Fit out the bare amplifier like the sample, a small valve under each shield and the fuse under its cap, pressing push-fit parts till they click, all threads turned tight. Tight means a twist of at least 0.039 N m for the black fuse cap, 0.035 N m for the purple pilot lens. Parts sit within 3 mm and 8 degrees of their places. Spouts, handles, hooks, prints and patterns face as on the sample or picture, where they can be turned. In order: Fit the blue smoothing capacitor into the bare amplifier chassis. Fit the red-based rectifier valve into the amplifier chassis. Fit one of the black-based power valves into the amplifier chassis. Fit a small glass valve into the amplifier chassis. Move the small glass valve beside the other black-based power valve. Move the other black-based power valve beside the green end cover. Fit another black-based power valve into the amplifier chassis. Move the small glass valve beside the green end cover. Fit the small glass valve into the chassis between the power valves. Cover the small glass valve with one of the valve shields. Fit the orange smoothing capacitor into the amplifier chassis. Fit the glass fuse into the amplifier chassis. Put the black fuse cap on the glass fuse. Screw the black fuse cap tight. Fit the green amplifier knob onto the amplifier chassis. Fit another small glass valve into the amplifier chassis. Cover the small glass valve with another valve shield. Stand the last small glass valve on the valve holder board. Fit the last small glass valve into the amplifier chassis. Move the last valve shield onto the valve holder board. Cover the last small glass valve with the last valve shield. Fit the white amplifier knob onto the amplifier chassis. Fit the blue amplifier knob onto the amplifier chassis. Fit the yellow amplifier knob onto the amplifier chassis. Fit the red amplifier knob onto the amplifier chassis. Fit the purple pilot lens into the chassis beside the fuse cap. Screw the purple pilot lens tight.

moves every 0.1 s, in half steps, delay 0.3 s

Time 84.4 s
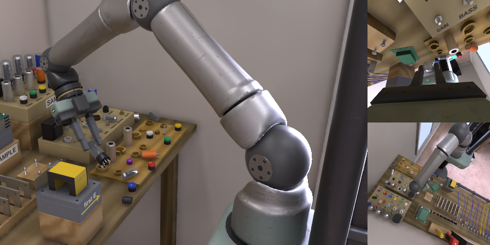C526 R447641509539584463576494565026e489550485

R458430609543478551500
R456448605536474554500
R454480604534472558500
R453514603534472562500
R458544592530474557500
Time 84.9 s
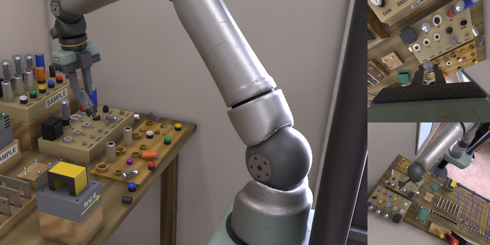C526 R436621539500600507564495576026e502536480

R466562575525476550500
R477558550518484535500
R491542525510494518500
R496524507503498507500
R499510502
